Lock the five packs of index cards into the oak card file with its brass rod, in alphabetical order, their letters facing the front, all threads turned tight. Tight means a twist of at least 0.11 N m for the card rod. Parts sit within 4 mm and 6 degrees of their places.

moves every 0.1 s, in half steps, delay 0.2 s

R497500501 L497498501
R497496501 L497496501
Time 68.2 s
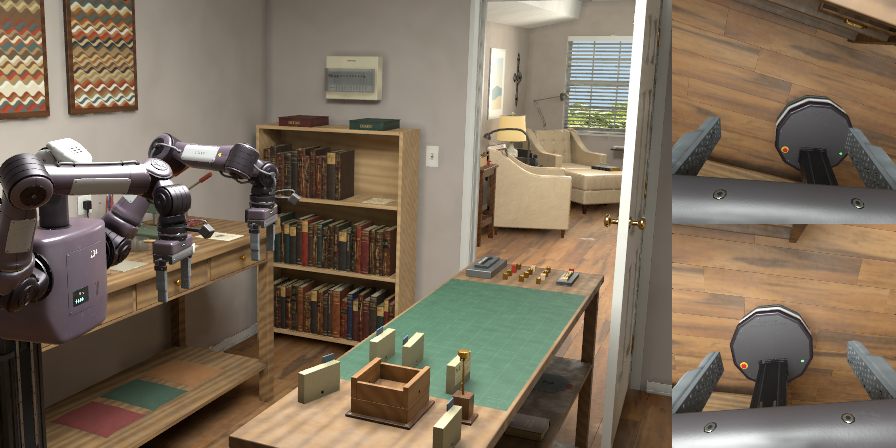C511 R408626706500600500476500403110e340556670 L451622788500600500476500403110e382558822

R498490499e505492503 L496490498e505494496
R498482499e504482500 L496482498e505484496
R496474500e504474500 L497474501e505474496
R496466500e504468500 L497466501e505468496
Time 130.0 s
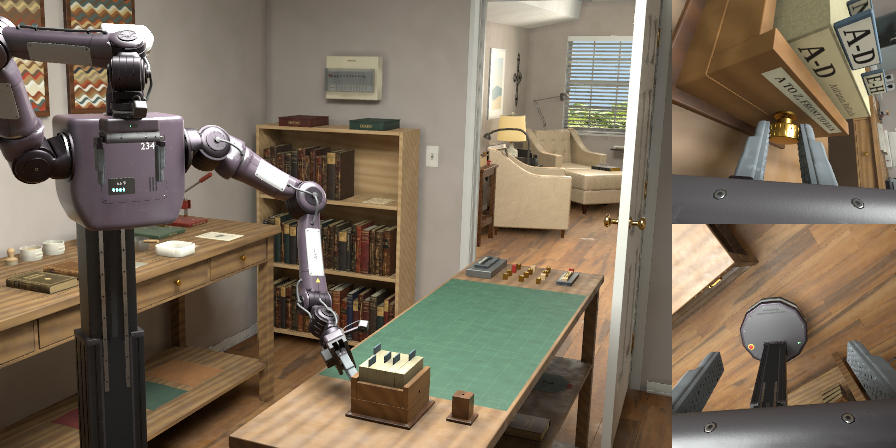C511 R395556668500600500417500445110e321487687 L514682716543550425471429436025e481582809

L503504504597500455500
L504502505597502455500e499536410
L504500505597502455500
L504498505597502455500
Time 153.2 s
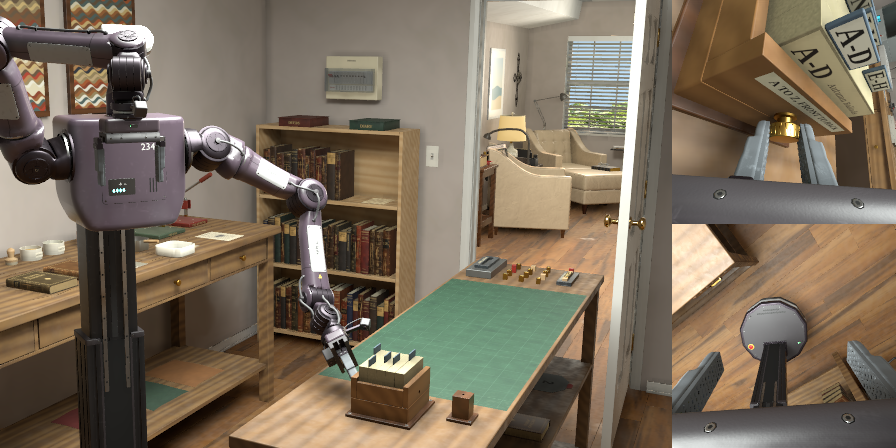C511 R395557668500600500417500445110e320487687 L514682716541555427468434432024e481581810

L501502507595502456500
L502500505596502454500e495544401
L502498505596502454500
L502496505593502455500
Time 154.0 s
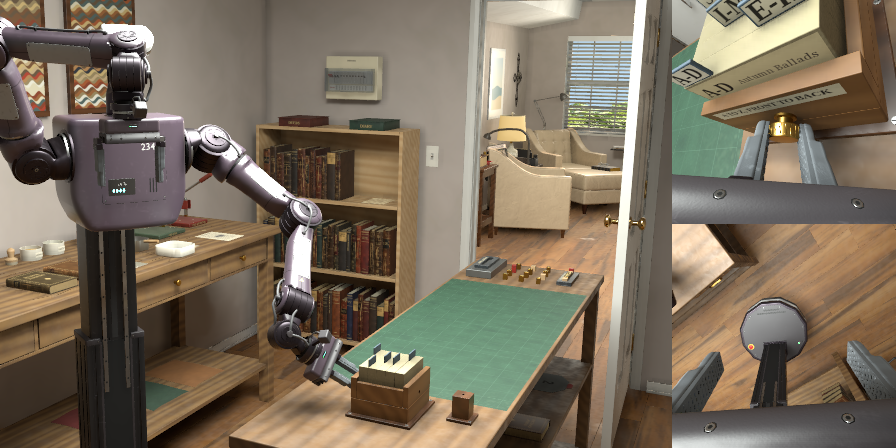C511 R395557667500600500417500445110e320487687 L515682718586547521472576442024e470599771

L499496502555500475510
L500496500527500488509
hold
hold
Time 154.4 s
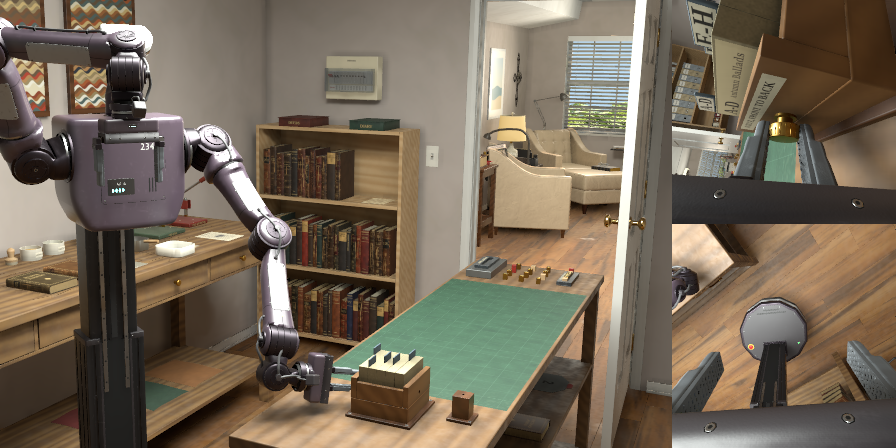C511 R395557667500600500417500445110e320487687 L515681719593513535492598484024e454604753

hold
hold
hold
hold
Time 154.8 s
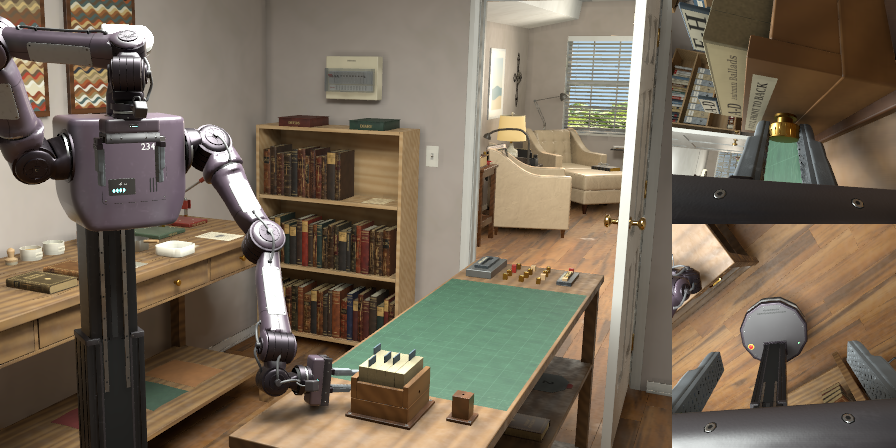C511 R395557668500600500417500445110e320487687 L515681719593513535493598484027e454604753

L495500504494500503500
L496502507469500515500
L497504505445500525500
L501504503432500533500
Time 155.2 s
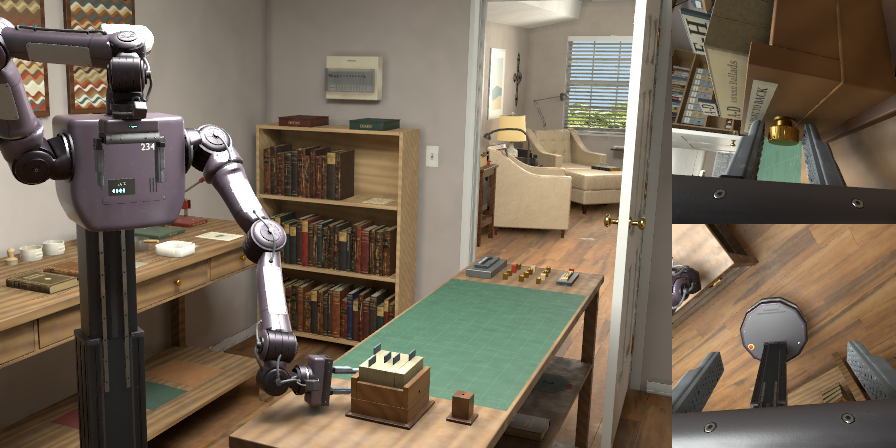C511 R395557667500600500417500445110e320487687 L515681718592517534490597479033e460603758

L500504500423500538500
L496500498414500540500
L496500495409500541500
L494502494405500544500
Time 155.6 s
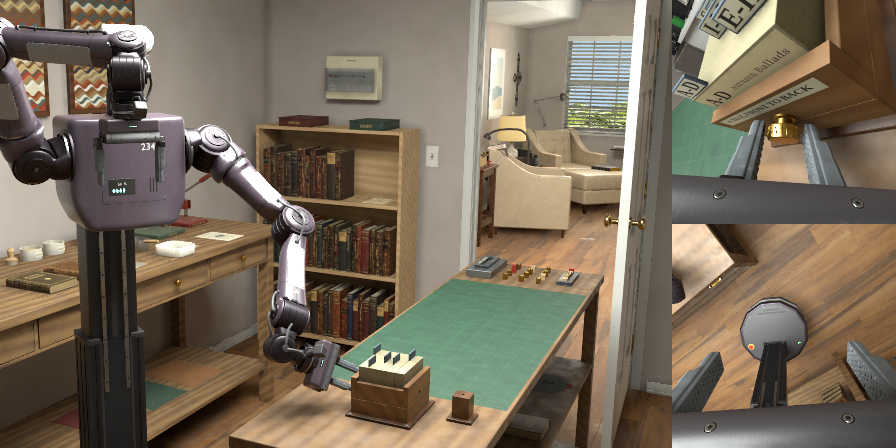C511 R395557668500600500417500445110e320487687 L516682718583554514468567433033e477594782

L492502493403500548500
L492500493401500548500
L495496493402502547500e497474564
L497492494404502543500e489502537
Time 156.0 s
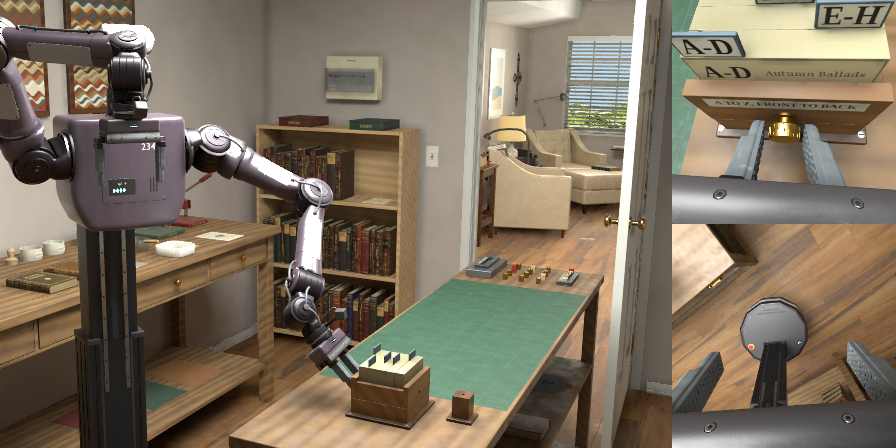C511 R395557668500600500417500445110e320487687 L515683717559573467458493410033e483581805

L498492495407500541500e479536514
L497494496413500539500
L496492498419502536500
L494492499428502531500
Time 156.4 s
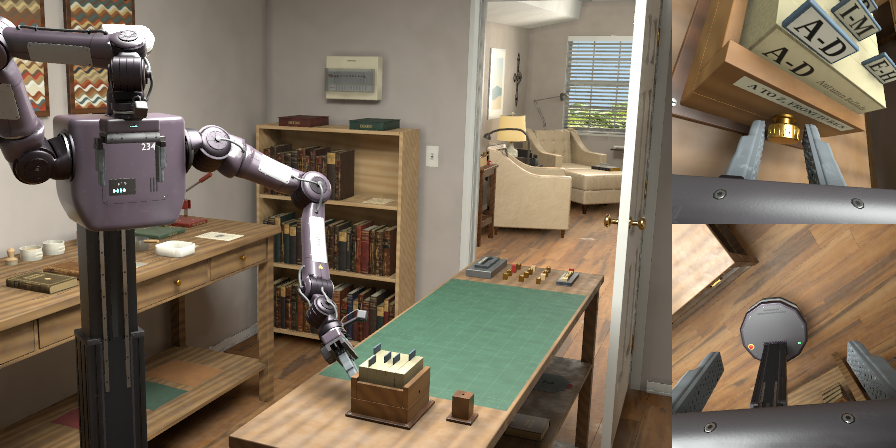C511 R395557668500600500417500445110e320487687 L515682715538548421473424441033e478587809

L492494502445502525467
L493498505473500512500
L495500504492498502500
hold
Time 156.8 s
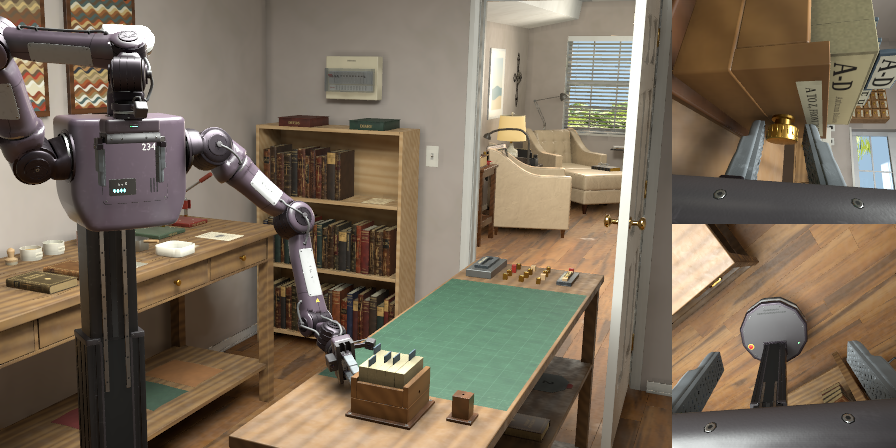C511 R395557667500600500417500445110e320487687 L514681715530514406492402483033e466604804

hold
hold
L500496500506500497500
L501498498528500486500
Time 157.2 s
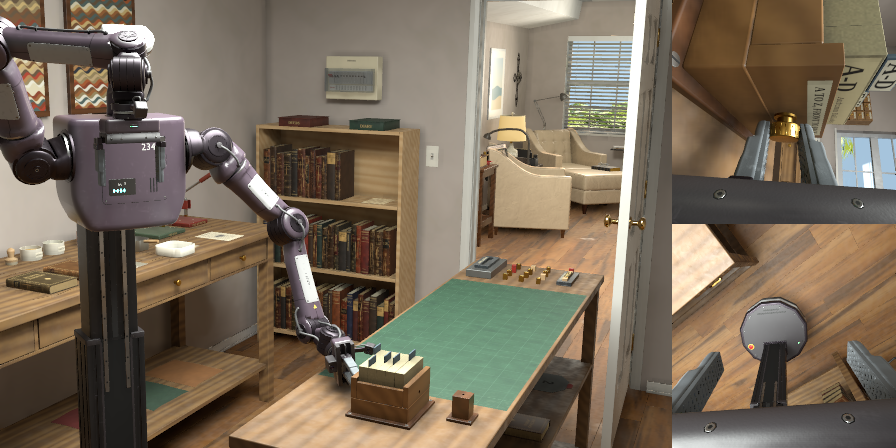C511 R395557668500600500417500445110e320487687 L514681715531513406493402484025e466605804

L500500500550500475500
L502500501563500468500
L501502503572500464500
L501502503580500462500
